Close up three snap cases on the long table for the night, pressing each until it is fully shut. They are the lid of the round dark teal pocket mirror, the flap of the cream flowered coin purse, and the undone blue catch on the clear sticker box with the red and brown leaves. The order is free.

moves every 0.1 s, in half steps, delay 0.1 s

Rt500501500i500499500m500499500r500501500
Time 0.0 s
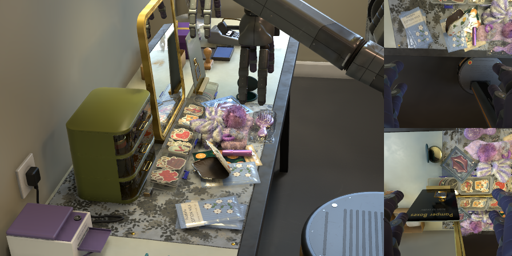C529 R506669726500600500477500403151t522413676i522587676m478587676r478413676e583620800 L535665607500600500523500597151t522588676i522412676m478412676r478588676e611645549

R519508500497500501500t500509500i500491500m500491500r500509500
R547522502493500503500t500512500i500488500m500488500r500512500
R563534506489500502500t500511500i500489500m500489500r500511500
R565542507487500501500t500507499i500490499m500490499r500510499
R559548508487500501500t500505500i500489500m500489500r500511500e545524551
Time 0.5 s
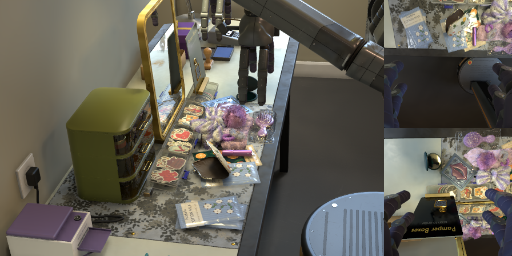C529 R516675726498600494477494403129t522426676i522574676m478574676r478426676e589623808 L535665607500600500523500597151t522588676i522412676m478412676r478588676e611645549

R554552509486500503500t500505500i500496500m500496500r500504500
R551554510484500502500t500507500i500495500m500495500r500505500
R549556513484500502500t500499500i500498500m500498500r500502500
R544560517484500502500t500511502i500475500m500475500r500524500
R539564517484500502500t500502500i500498500m500498500r500502500
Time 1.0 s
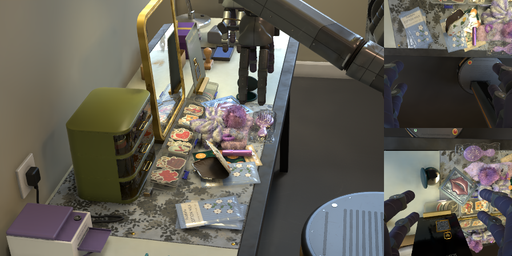C529 R531690728495598481478480405113t522432676i522564676m478564676r478436676e603632822 L535665607500600500523500597151t522588676i522412676m478412676r478588676e611645549

R535566516485500504500t500508500i500492500m500492500r500509500
R529566517485500504500t500498498i500511499m500511499r500490499e562530534
R520548513487500501500t500499499e543516521 Le500500500
R510522507
Rt500499500i500503500m500503500
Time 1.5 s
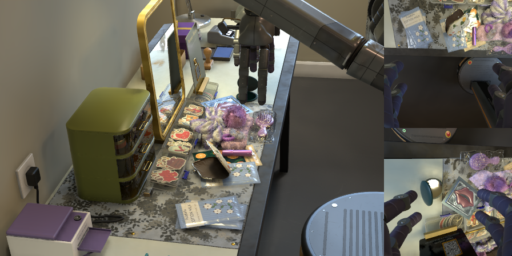C529 R538705732493594468478467408106t522437676i522562676m478562676r478438676e618641831 L535665607500600500523500597151t522588676i522412676m478412676r478588676e611644549

hold
Lt500499500i500501500m500501500r500499500
R498516499 L494508506499508502500t500491500i500509500m500509500r500491500
R499542494500498500500 L480522513494522506500t500488500i500512500m500512500r500488500
R496552488500496500500 L470532516493532507500t500489500i500511500m500511500r500489500
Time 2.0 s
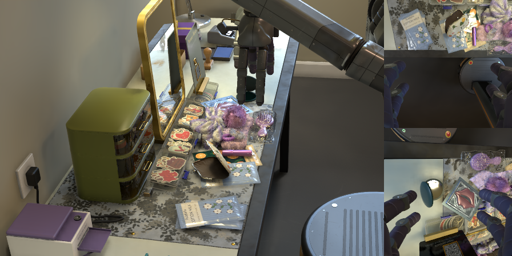C529 R538708732493595468478467408108t522437676i522564676m478564676r478437676e618642831 L533666607499600499527501596144t522581676i522419676m478419676r478581676e611645549

R495546482e492510494 L469534518493534507500t500493500i500511500m500511500r500489500e483504503
R496534473e479510488 L470532516494534508500t500495500i500511500m500511500r500489500e485506504
R493522464 L470530516494534508500t500495500i500509500m500509500r500491500e488504504
R492518458e479506488 L470530516494532508500t500494500i500504500m500504500r500496500e489502502
R493522460 L470534516493532507500t500499500e491502503
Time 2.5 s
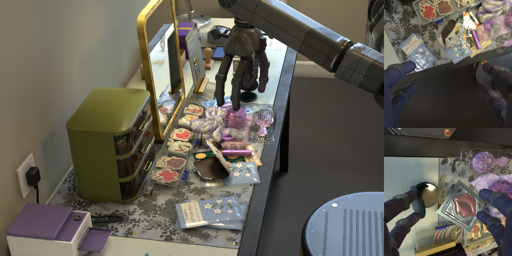C529 R537718724494595468480467408108t522437676i522564676m478564676r478437676e612646828 L525675612491599494556510582115t522569676i522435676m478435676r478565676e606645550

R493524464 L470532516493534510500t500489501i500523500m500523500r500477500e494500501
R494528472 L472534517494534508500t500499500i500501500m500501500r500499500e495502504
R496526481 L472532517494532508500t500490500i500511500m500511500r500489500e493500503
R498524489 L470530516494532508500t500502499i500490499m500490499r500510499e493500503
R499520494 L470532516493534507500e493500503
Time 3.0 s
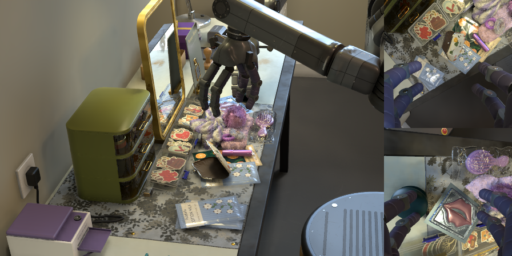C529 R535725717494595468480468408108t522437676i522564676m478564676r478437676e604648824 L516684616482598492578520559095t522560677i522446677m478446677r478554677e603644551

R501518498 L470532516492534509500
R500516500 L470532516493532510500t500501500
R500520500r500499501 L471534515494532508500
R500522500 L470534516494534508500i500499500r500501500
Rr500498501 L467534517494534508500
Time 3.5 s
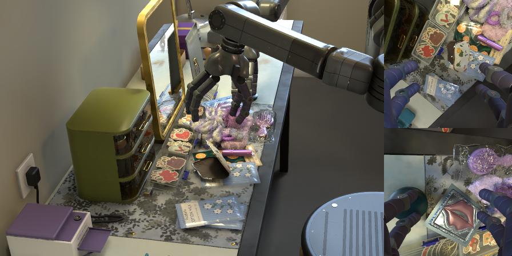C529 R535728716493595470480469407107t522438675i522564676m478564676r478438675e603649823 L507694621472596493591529530107t522564676i522437676m478437676r478563676e600643552

Rt500498501r500497501 L475524512497524505500
L488510504498510503500
Rt500497501r500496501
hold
Rr500495501
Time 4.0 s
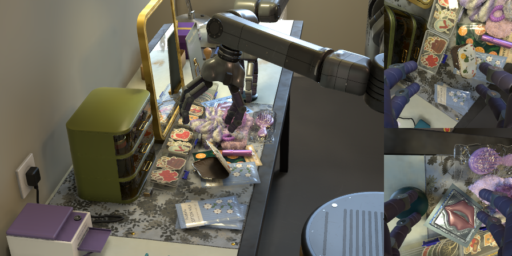C529 R535728716493596471479471407107t522438676i522564676m478564676r478438676e602649822 L504698623467594494593533515108t522564676i522437676m478437676r478563676e599643552

Rt500496500
Rr500494501
L496500502
Rt500496500
Rr500494500 L496502502
Rt500496500
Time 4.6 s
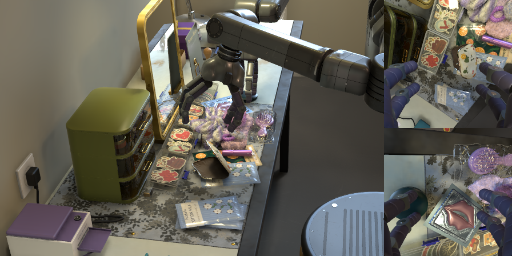C529 R535728716493596472479471407107t522437676i522564676m478564676r478438676e602649822 L503698623467594495593533516108t522564676i522437676m478437676r478563676e599643552

Rr500493500
hold
R501524503t500495500
R501528503r500493500
R501532503r500492500
R501534503
hold
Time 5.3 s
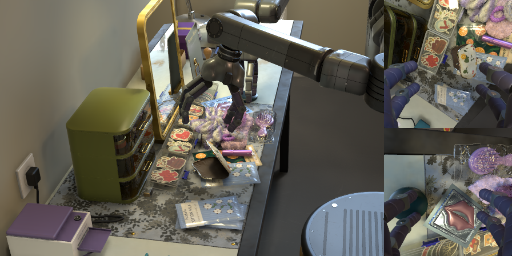C529 R535728716493596472479471407108t522437676i522564676m478564676r478438676e602650822 L503697623467594495593533516108t522564676i522437676m478437676r478563676e599643552

R501534503490498501500r500491500
hold
hold
R501504503t500494499r500490499 L489532502
R501474503t500493499 L482560502501498498500
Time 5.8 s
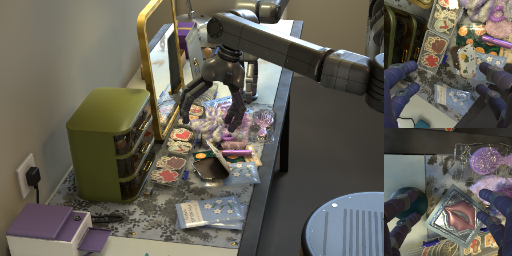C529 R535728716493596473479473406107t522438676i522564676m478564676r478438676e601649821 L503698623467594495593533516108t522564676i522437676m478437676r478563676e599643552

R501444503t500498500r500492499 L477562499
R506424502t500503500r500503500 L477548495
R519418503t500505501r500507501e509488508 L471536490e480480508
R529418507e525464517 L461530486e476476511
R540420512e533454519 L455526485499500502500e474474514
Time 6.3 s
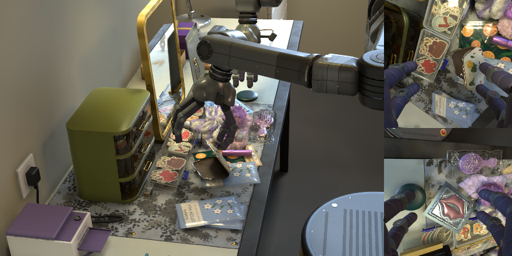C529 R537713716493595469480468407110t522435676i522564676m478564676r478432676e606647825 L497712622468595495593532517108t522564676i522437676m478437676r478563676e595640554

R549420513r500502500e539464521 L459528485e472480513
R556420513e540472519 L464528488
R553426514e538472515 L474536492
R535458509e522486510 L483534493e482480512
L492530497e487482508
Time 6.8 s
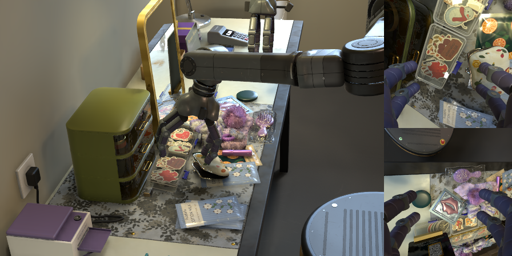C529 R550691720492594468480467408108t522436676i522564676m478564676r478436676e616637830 L486720618468595494593533517108t522564676i522437676m478437676r478563676e587635557

L496522499
L501520498
L501516498
R498500499
hold
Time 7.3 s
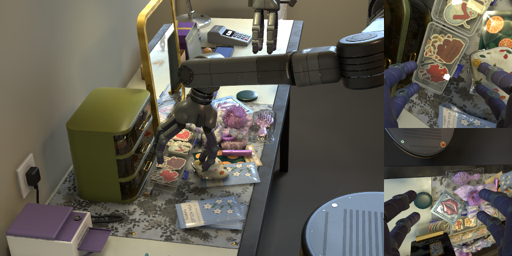C529 R552690720493595468480467408108t522436676i522564676m478564676r478436676e617636831 L485724618468595495593532517107t522563676i522437676m478437676r478562676e585632558

Lr500502500
Lt500502500
hold
hold
R496500499 Lr500503500
hold
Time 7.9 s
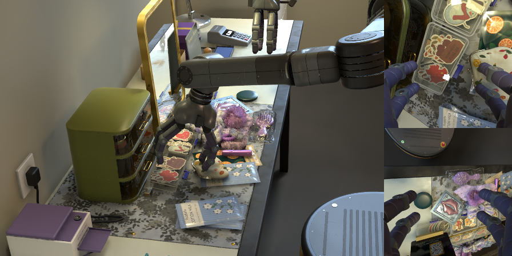C529 R551690720493595468480467408108t522436676i522564676m478564676r478436676e617636830 L485724618469595495593531517107t522563676i522437676m478437676r478562676e585632558

Lt501503500
hold
Lr500504500
L502504497t500504500i500499500m500498500r500505500
L502486494t500504501
L498478482498500499500t500504501r500505500
L489484466500502493500t500500501i500499500r500501500
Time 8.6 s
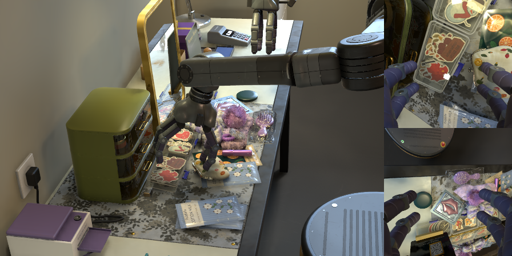C529 R551690720493595468480467408108t522436676i522564676m478564676r478436676e617636830 L485723617469595495593532517111t522567676i522436676m478436676r478567676e586633558

L481500456499504487500t500498500r500498500
L473512453497504486500
L470522468498504489500r500498500
L472530488
L477532502e467480524
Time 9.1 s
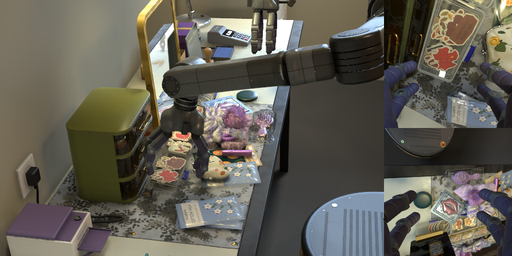C529 R551690720493595468480468408108t522436676i522564676m478564676r478436676e617636830 L479725607479598495597522513110t522565676i522436676m478435676r478566676e582630560

L487530506i500499500e475482519
L493526507i500497500e484486513
L498528503i500496500e483486515
L497518501
hold
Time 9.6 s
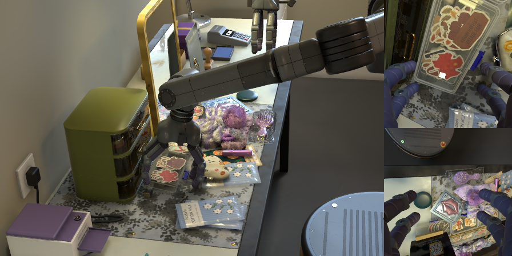C529 R551690720493595468480468408108t522436676i522564676m478564676r478436676e617636830 L476732608478597494597522513110t522565676i522436676m478435676r478565676e577626565

Lt500499500i500497499
L499502502
hold
Lt500491500i500507500m500509500r500492500
L497500501500498500500t500488500i500512500m500513500r500488500
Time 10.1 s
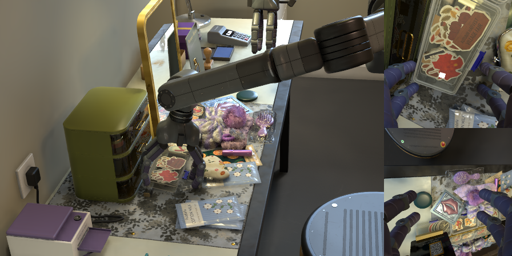C529 R551690720493595468480467408108t522436676i522564676m478564676r478436676e617636830 L476733608479598495597522513110t522565676i522435676m478436676r478565676e576626565

L497500501t500490500i500512500m500513500r500488500
L497498501501498496500t500502500i500503500m500501500r500499500
L499496502500498493500t500499500i500508500m500502500r500498500
L501494503501500491500t500494500i500512500m500506500r500494500
L502494501501500491500t500491500i500512500m500509500r500491500
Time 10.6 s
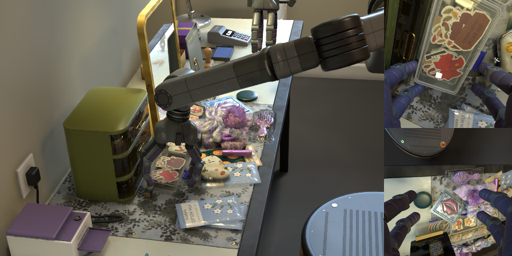C529 R551690720493595468480467408108t522436676i522564676m478564676r478436676e617636830 L476732608482598495597518515102t522562676i522441676m478447676r478554676e574625567

L503496502501500491500t500485499i500516499m500512499r500487499
L506498502501500491500t500486499i500517499m500510499r500490499
L506500502t500487499i500518499m500508499r500492499
L506504502499500497500t500490500i500518500
L504506501t500494500i500515500m500502500r500500501
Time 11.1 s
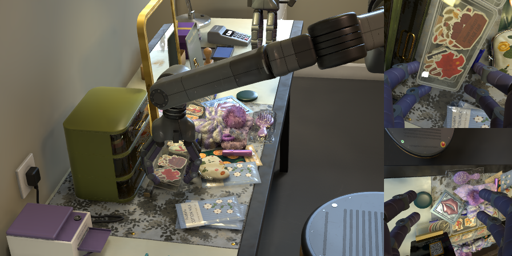C529 R551690720493595468480467408108t522436676i522564676m478564676r478436676e617636830 L477730608488599497598512516089t522552675i522444675m478460675r478539675e573625568

Lt500497500i500512500m500498500r500504500
L503508499498500499500t500498501i500509501m500496501r500506501
Lt500499500i500508500m500495500r500506500
Lt500500501i500507500m500495500r500505500
Lt500498500i500509500m500498500
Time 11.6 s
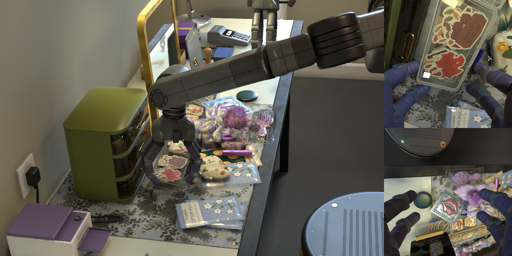C529 R551690720493595468480467408108t522436676i522564676m478564676r478436676e617636830 L477730608489599497598511516090t522554676i522444676m478456675r478545676e573625568

L500500500500500500500t500495500i500512500m500502500r500498500
hold
hold
Lt500495500i500512499m500502500r500497500
hold
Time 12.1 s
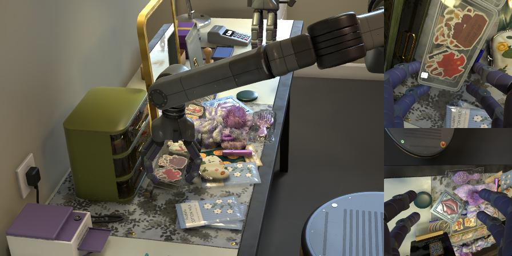C529 R551690720493595468480467408108t522436676i522564676m478564676r478436676e617636830 L477730608490599497598511516088t522553676i522446676m478457675r478544676e573625568

Lt500496500i500510500m500501500r500499500
L504508501t500499500i500505500m500495500r500506500
L504510501497502501500t500502500i500499500m500488500r500511500
Lt500503500i500498500m500487500r500512500
Lt500502500
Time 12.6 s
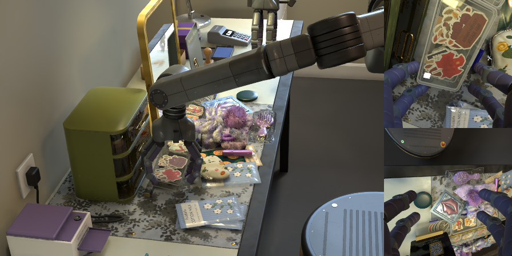C529 R551690720493595468480467408108t522436676i522564676m478564676r478436676e617636830 L477731608490599496598511515093t522555676i522443676m478450676r478550676e573624568

Li500502500m500496500
hold
L502500501i500504500
L502498501492498497500t500499501
L498494503480496494500
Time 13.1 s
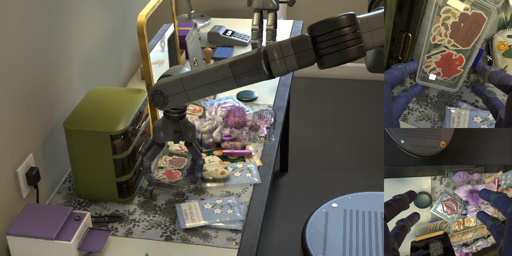C529 R551690720493595468480467408108t522436676i522564676m478564676r478436676e617636830 L478731608490599496598511515096t522557676i522442676m478445676r478555676e573625568

L496492507469496492500i500505500
L496492509465498491500
L495494511467498492500t501498500
L495496511471498493500
L497498512476504496500t501498500i500502501
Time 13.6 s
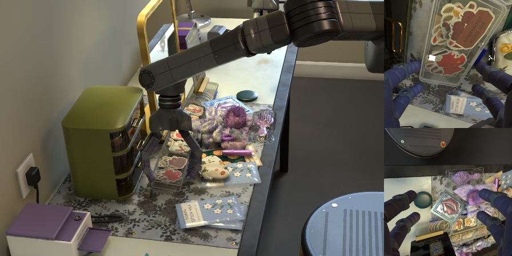C529 R551690720493595468480468408108t522436676i522564676m478564676r478436676e617636830 L477729609497595469598509516093t522557676i522445676m478445676r478555676e562617581

L498502518481516500500t500497500
L501504520486526500500
L501504520490530501500
L502502516493524500500i500500499
hold
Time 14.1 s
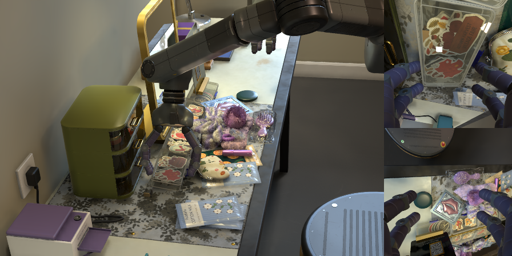C529 R551690720493595468480467408108t522436676i522564676m478564676r478436676e617636830 L477729613490590457599509496091t522556676i522445677m478445676r478555676e557613590

L501500503499502502500
Lt500498499
hold
hold
L500500500500500500500t500501500i500498500m500498500r500503500
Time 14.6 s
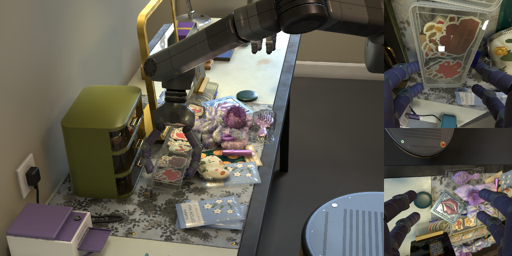C529 R551690720493595468480467408108t522436676i522564676m478564676r478436676e617636830 L477729614488589457599510493091t522555675i522444676m478445676r478555676e557612591

L501500498500502500500t500502500
Lt500502500i500498500r500502500
hold
L502502501501500503500
L502504501501500506500
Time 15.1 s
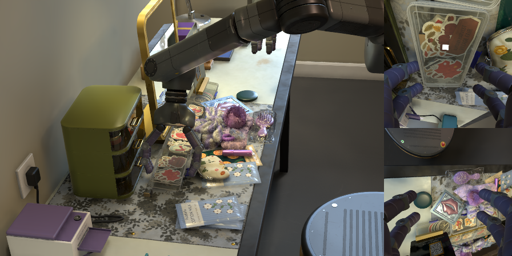C529 R551690720493595468480467408108t522436676i522564676m478564676r478436676e617636830 L477729614488589457599510492095t522557675i522443676m478443676r478558676e557612590

L503504499501500506500
L503502499501500506500
hold
Lt500501501
hold
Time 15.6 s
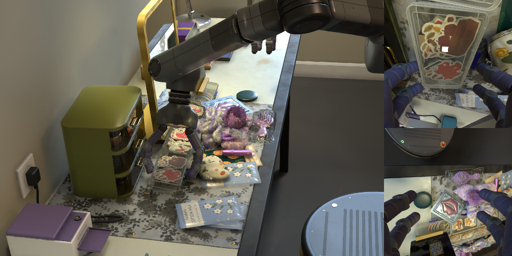C529 R551690720493595468480467408108t522436676i522564676m478564676r478436676e617636830 L477730614484589458599514492096t522557675i522442676m478443676r478558676e558611589

hold
hold
hold
L501500498
hold
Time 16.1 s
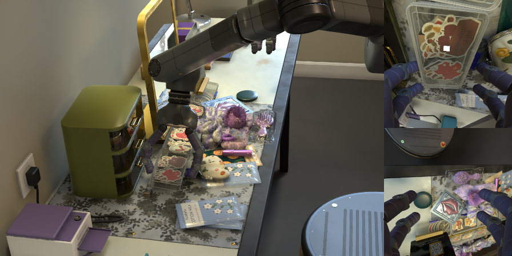C529 R551690720493595468480467408108t522436676i522564676m478564676r478436676e617636830 L477730614484589458599514492097t522558676i522442676m478443676r478558676e558611589

L501500498e502504494
Le501504496
hold
hold
Lt500495499i500505500m500506500r500494500
L499498502
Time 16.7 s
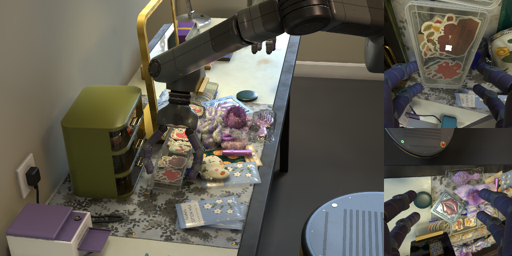C529 R551690720493595468480467408108t522436676i522564676m478564676r478436676e617636830 L478730613484589458599514492097t522558676i522442676m478443676r478558676e558612588

L496498502498500499500t500501500i500501500r500494500
L496498502498498496500t500498500i500504500
L496498502499498494500t500495500i500509500m500506500r500494500
L496496502501498496500t500489499i500515499m500513499r500488499
Lt500490500
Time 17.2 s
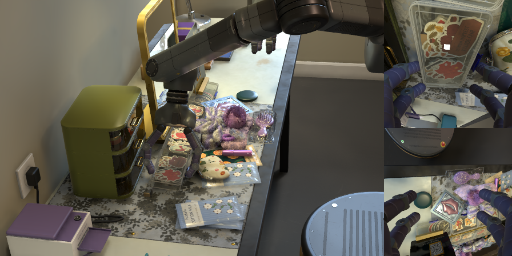C529 R551690720493595468480467408108t522436676i522564676m478564676r478436676e617636830 L477730614487589457599512493090t522555676i522446676m478450676r478550676e557612590

Lt500488499i500515499m500511499r500489499
Lt500490500i500510500m500507500r500497500
Lt500491500i500507500m500504500r500502501
Lt500489500i500509500m500505500r500502501
L497498501t500481498i500521497m500517497r500489498
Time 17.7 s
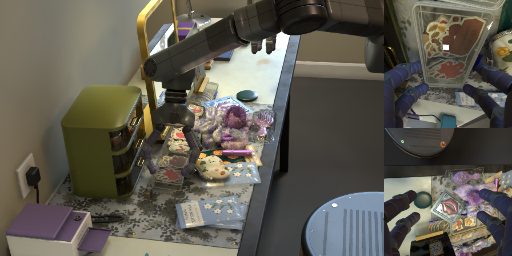C529 R551690720493595468480467408108t522436676i522564676m478564676r478436676e617636830 L477729614488589457599511494086t522554676i522449676m478455676r478539675e557612590

L496498499t500472496i500536493m500531493r500474494
Lt500469495i500539491m500535491r500473492
Lt499468494
Lt499468495i500533492m500529492r500494498
Lr500501501
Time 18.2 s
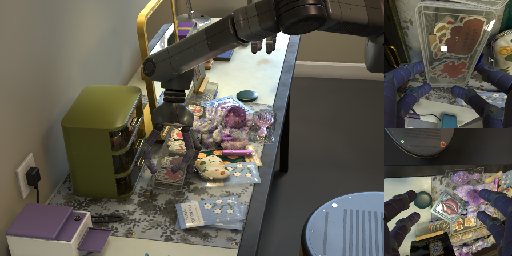C529 R551690720493595468480467408108t522436676i522564676m478564676r478436676e617636830 L476729614488589457599511494081t523555676i522455676m478460676r478513668e557612591

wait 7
Lt500483499i500516497m500515497
Lt500499500i500501500m500501500
Lt500501500i500499500m500498500r500502500
Lt500502500i500498500m500497500r500503500
Lt500503500i500497500m500496500r500504500
Lt500507500i500492500m500488500r500515503
